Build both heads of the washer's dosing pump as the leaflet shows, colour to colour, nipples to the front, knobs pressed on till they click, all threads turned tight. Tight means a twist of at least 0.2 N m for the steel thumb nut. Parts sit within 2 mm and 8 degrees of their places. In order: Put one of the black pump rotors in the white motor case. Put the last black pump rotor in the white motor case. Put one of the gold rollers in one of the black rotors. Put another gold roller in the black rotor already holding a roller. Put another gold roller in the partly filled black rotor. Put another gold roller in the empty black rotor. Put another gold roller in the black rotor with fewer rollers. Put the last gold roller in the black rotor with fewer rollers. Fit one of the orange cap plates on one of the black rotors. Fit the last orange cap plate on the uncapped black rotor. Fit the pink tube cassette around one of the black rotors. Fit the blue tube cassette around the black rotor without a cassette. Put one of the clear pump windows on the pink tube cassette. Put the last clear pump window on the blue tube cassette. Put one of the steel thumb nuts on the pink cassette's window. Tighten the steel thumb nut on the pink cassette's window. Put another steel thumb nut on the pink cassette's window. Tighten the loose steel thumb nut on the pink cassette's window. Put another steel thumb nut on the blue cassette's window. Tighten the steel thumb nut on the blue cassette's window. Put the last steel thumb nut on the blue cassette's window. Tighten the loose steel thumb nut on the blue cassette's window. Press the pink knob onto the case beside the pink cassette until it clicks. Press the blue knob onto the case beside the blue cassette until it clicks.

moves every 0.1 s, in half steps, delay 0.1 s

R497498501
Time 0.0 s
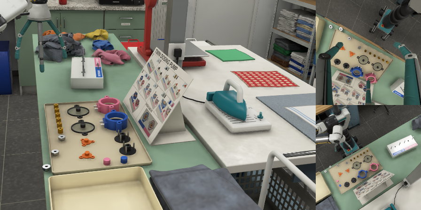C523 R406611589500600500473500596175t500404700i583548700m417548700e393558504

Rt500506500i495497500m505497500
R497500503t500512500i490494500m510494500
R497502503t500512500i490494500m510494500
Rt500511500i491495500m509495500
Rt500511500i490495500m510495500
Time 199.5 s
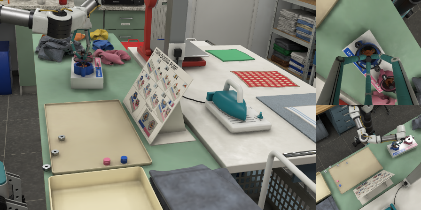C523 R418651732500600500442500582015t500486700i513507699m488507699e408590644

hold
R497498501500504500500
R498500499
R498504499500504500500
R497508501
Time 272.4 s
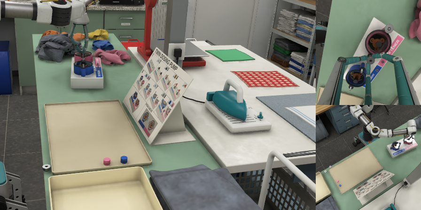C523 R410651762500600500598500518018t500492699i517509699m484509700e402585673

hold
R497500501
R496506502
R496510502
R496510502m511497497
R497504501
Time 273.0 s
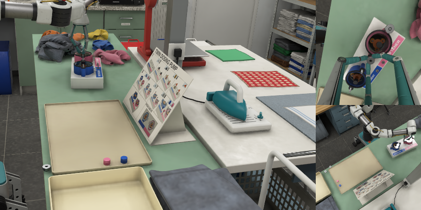C523 R410653762500600500598500518018t500492699i517509699m484509700e402586673

hold
hold
R497502501
R497508501
R497508501
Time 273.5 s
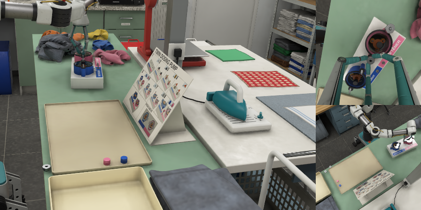C523 R410654762500600500598500518018t500492699i517509699m484509700e402586673

hold
R497500501
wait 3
Rt500502499i493498498m508498497
Rt500501499i498499499m503499499
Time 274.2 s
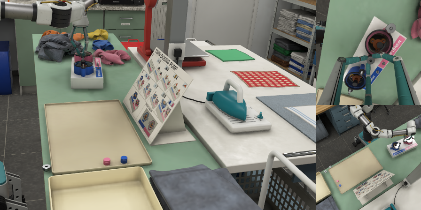C523 R410655762500600500598500518021t500490699i519510699m482509699e402587673

Rt500499500i501500500m499500500
Rt500499500i501501500m499501500
Rt500498500i501501500m498501500
Rt500497500i502502500m498502500
Rt500493500i504503500m496503500
Rt500487500i506504500m495503500
Ri504503500m497502500
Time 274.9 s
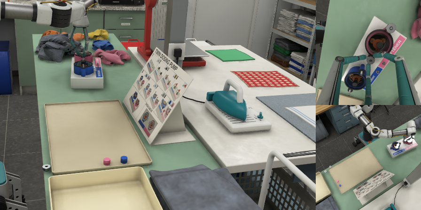C523 R410655762500600500598500518034t500482699i523513699m478512699e402587673

Ri501501500m501500500
Rt500499501i498499501
R505496503i497498501
R511496504i497498500
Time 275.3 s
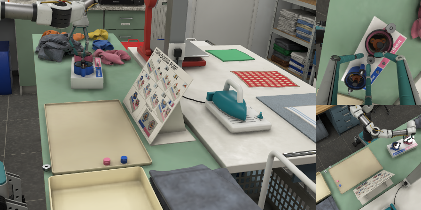C523 R410655762500600500598500518037t500476700i523513700m479512699e402587673

R511496504
hold
hold
hold
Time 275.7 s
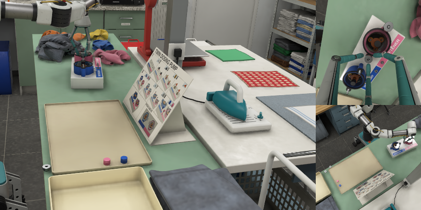C523 R412655762500600500598500518036t500476700i521512699m479512699e401586674

Rt500504500i498499500m502499500
Rt500506500i496498500m504498500
Rt500506499m504498500
Rt500506499i496498500m504498500
Rt500505500i496498500m504497500
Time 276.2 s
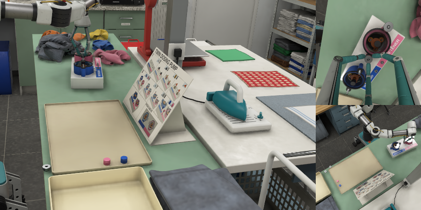C523 R412655762500600500598500518024t500483700i517510699m484510700e401586674

Rt500499500i496498500m504497500
Rt500501499i498499499m502498499
Rt500506497i493496497m507496497
Rt500511497i489494496m512493496
Rt500512496i487493495m513492495
Rt500511497i488492496
Rm513492495
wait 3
R496498502500508500500
R496500502500544500500
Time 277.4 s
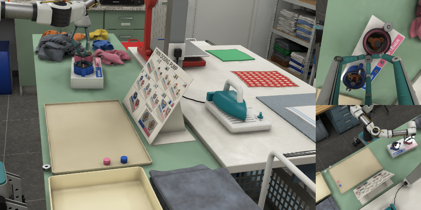C523 R412655762500600500598500518021t500484699i515509699m485509699e401586674

R496500502500588500500
R496500502500622500500
R496500502500634500500
R499498502500638500500
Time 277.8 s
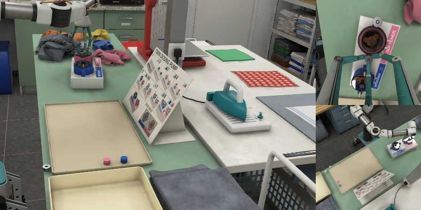C523 R412655762500600500595500469021t500484699i515508699m485509699e401587674

R499498502500638500500
R499498502500638500500i487493495m512490495
R497500501500638500500
R497500501500638500500e497514505
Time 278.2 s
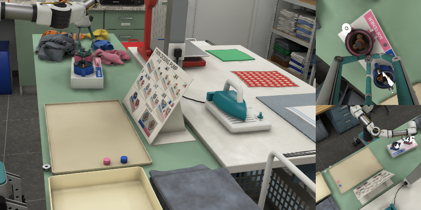C523 R412655763500600500543500410021t500484699i515509699m485509699e401588674

R497498501498638499500
R497498501498638499500
R497498501500638500500
R498500499500638500500
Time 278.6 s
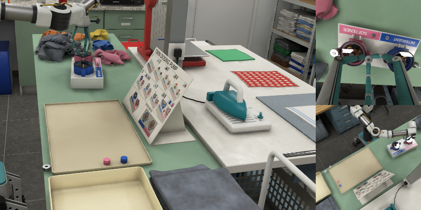C523 R412655763500600500465500406021t500484699i516508699m485509699e400590675

R498500499500638500500
R496498500500638500500e495520504
R496498500500638500500
R496498500500638500500
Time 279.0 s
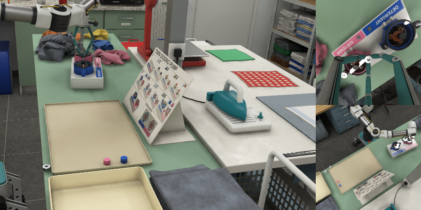C523 R412655763500600500408500461021t500484699i515508699m485508699e400593674

R496498500500638500500
R496498500499638502500
R496498500499638502500
R496500500499640502500
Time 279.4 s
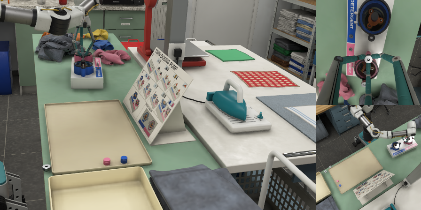C523 R412655763500600500408500540021t500484699i515508699m485508699e399595675

R495500501498638499500
R495498501498638499500
R495498501500630500500i489492496
R495498501500594500500
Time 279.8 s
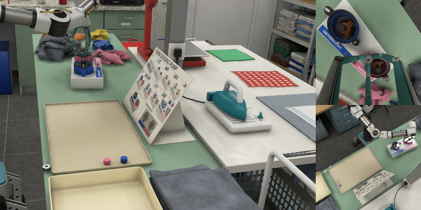C523 R412655762500600500465500594021t500484699i515508699m485508699e399597675

R495498501500550500500
hold
hold
hold
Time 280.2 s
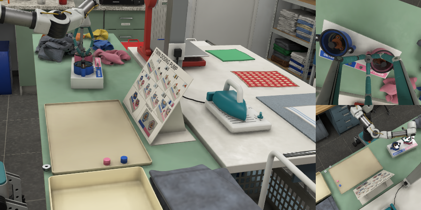C523 R412655762500600500496500600021t500484699i515508699m485508699e398598676

R496498502500492500500t500508498i491495497m509494497
R496498502500478500500t500503499i497498499m503498499
R495498501500440500500t500499500i501500500m499500500
R496498500500404500500t500499500i501500500m499501500
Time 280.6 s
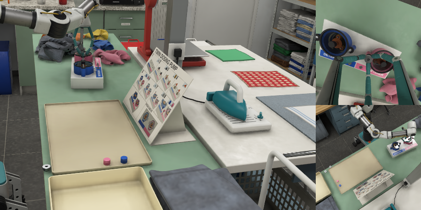C523 R412655762500600500490500599022t500483699i515509699m484508699e398597676

R497498501500376500500t500499500i502500500m499502500e503492499
R499498502500366500500t500498500i503501500m499502500
R496498502500364500500t500497500m498501500
R497496501500364500500i501501500
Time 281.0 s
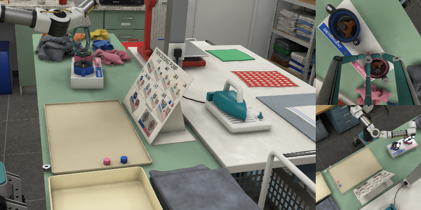C523 R412655762500600500428500569028t500480699i518509699m482510699e399596675

R497496501500364500500t500498500
R498498499500364500500i501501500m499501500
R497498501500364500500t500499500
R497498501502364501500
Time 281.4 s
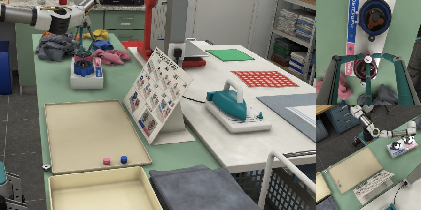C523 R412655762500600500400500497031t500478699i519510699m480511699e400593675

R497496501500364500500
R497498501500364500500i500501501
R497496501500364500500
R497498501500364500500
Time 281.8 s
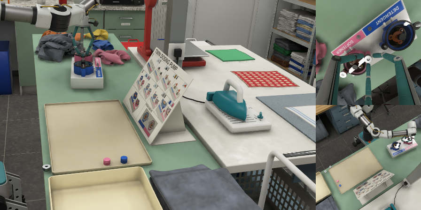C523 R412655762500600500432500426033t500477699i520511699m480511699e400590675

R497496501500362500500
R498498499500362500500e501498498
R497496501502364501500
R497498501502364501500
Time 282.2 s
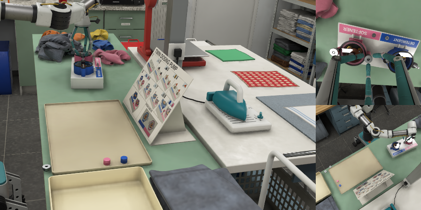C523 R412655762500600500506500400033t500477699i520512700m480511699e401589674

R497498501500364500500
R497498501500364500500
R497496501500364500500
R497496501500364500500
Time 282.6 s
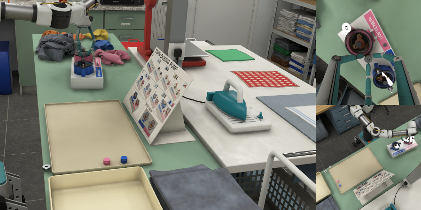C523 R412655762500600500575500434033t500477699i520512700m480511699e401587674

R497496501500362500500
R496498500500362500500
R496498502500364500500
R497498501500364500500
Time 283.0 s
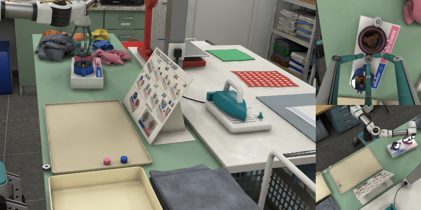C523 R412655762500600500600500509033t500477699i520512700m480511699e401586674

R497498501500364500500
R497496501500370500500
R497496501500408500500
R497498501500450500500
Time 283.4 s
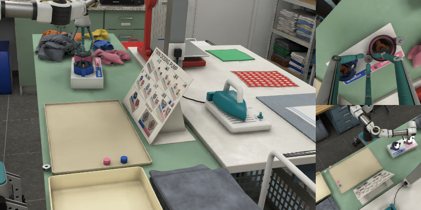C523 R412654762500600500565500576033t500477699i520512700m480511699e402584674

hold
hold
hold
Rt500502500i497498500m502499500
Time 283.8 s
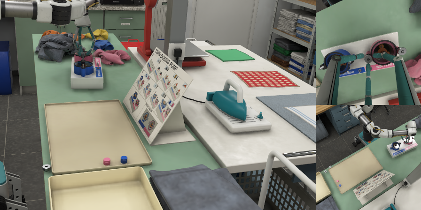C523 R412654762500600500554500584033t500477699i520512700m480511699e402584674

Rt500505500i495497500m504498500
Ri495497500m504498500
Rt500505500i495497500m504498500
Rt500505500i499499499m504498500
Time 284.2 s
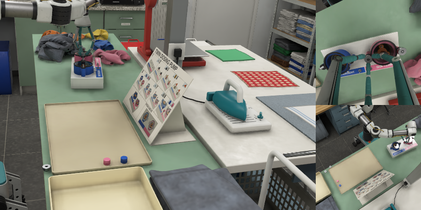C523 R412654762500600500554500584023t500483700i516509700m484509700e402584674

Rt500501499i496498498m502499499
Rt500505498i491495496m507496497
Rt500507497i488493496m510494496
R497498501500508500500
R497496501500546500500
R497496501500588500500
R496496500500622500500e498514499
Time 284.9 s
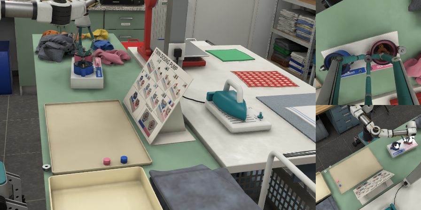C523 R412655762500600500565500576021t500483699i515508699m485509699e402585674

R496498500500634500500
R496498500500638500500
R497496501500638500500t500507498i488494496m508492497
R497496501498638499500t500508497i486493495m509491496
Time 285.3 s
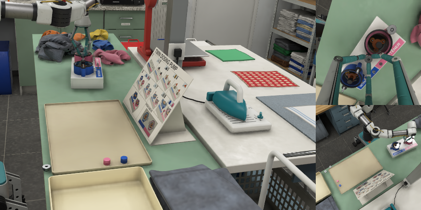C523 R412655762500600500600500509021t500483699i515508699m486510699e401587674

R496496500500638500500t500507498i488494496m508492497
R496498500500638500500m507493497
R496498500500638500500
R496498500500638500500m508493497
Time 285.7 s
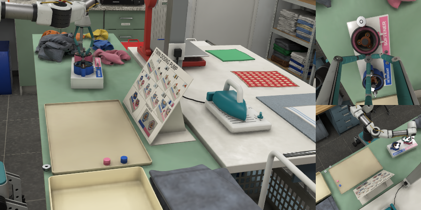C523 R412655762500600500575500434021t500483699i515508699m485509699e401588674

R495496501498638499500t500509498i487494496m509492497
R495496501498640499500t500510497i485493495m511491496e495514504
R496496502500640500500t500511497
R497498501500638500500i484492495
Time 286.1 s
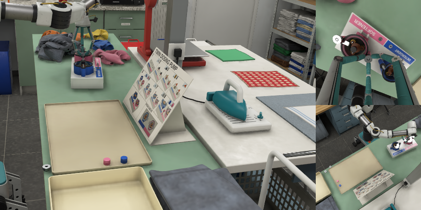C523 R412655762500600500504500400021t500483699i515508699m486509699e401589674

R497496501500638500500
R496498500500638500500
R495498501500638500500t500507498i490495497m507493497
R496498502500638500500i489494496m508492497
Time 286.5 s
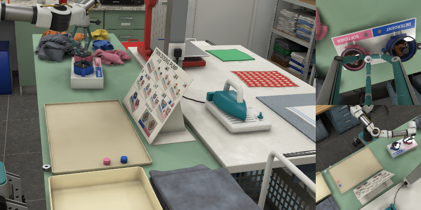C523 R412655762500600500431500428021t500483699i515508700m486509699e401591674

R496498502500638500500t500509497i487494495m509492496
R497498501498640499500t500508497i489495496m508493497e494516506
R497498501498640499500t500509497i487494495m509492496
R497498501500638500500t500510497i486493495m510491496
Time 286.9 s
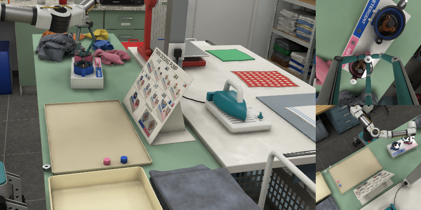C523 R412655762500600500400500501021t500483699i515508700m485508699e400594675

R497496501500638500500t500511497i486493495m512491495
R497496501500638500500t500509497i488494496m509492496
R497498501500638500500t500508498i491495497m507493497
R497498501500638500500i490494497m508493497
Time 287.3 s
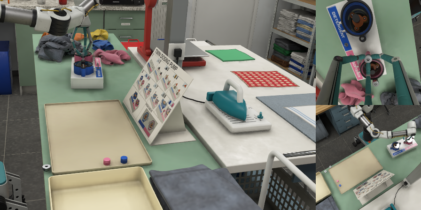C523 R412655762500600500431500573021t500483699i514508699m485508699e399596675

R497498501500632500500
R497498501500594500500
R497498501500550500500
hold
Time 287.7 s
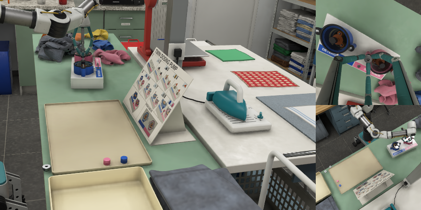C523 R412655763500600500493500600021t500483699i514508700m485508699e399598675

hold
hold
R497498501498492499500t500506499i493496498m506495498
R497496501498480499500t500502499i498499499m502498499
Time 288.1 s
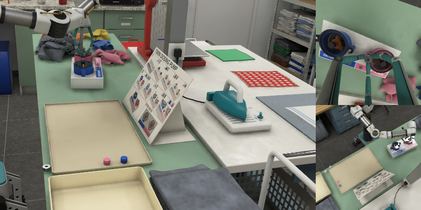C523 R412655763500600500495500600021t500483699i515508700m485508699e399598675

R497496501500442500500t500499500i501500500m499500500e499498502
R497498501500406500500t500499500i501500500m499501500
R498498499500378500500t500498500i502500500m499502500
R497498501500368500500t500498500i502501500m498502500
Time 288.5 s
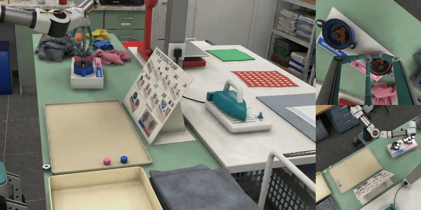C523 R412655762500600500452500588025t500481699i516509700m483509699e399597675

R497498501500364500500t500497500i503502500m497502500
R496498500500364500500t500498500m498501500
R496498500500364500500i502501500
R496498500500364500500
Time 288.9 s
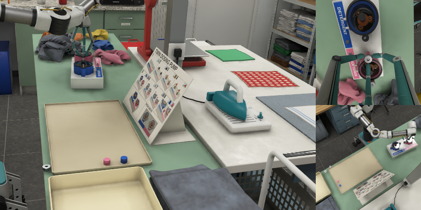C523 R412655762500600500404500528031t500478699i519511700m480511700e400594675

R497496501500364500500t500499500
R497496501500364500500
R497498501500364500500
R497498501500364500500
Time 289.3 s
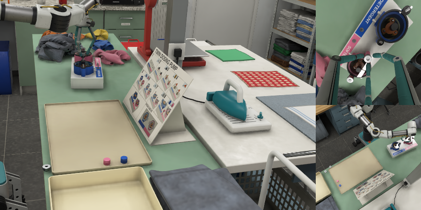C523 R412655762500600499413500450032t500477699i520511700m480511700e400591675

R497498501500364500500e501496498
R497498501502364501500m500501500
R497498501502364501500
R497498501500364500500
